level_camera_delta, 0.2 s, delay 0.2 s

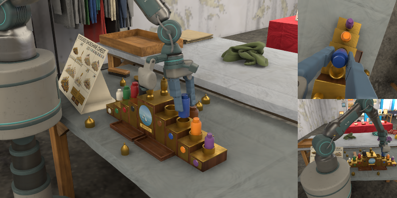R 89 458 1035, 12 98 -17, -81 0 -59, 37. Base. Camera 1340, -1 38 92, 100 3 0

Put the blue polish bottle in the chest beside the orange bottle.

R500503500500500500465 B500500500
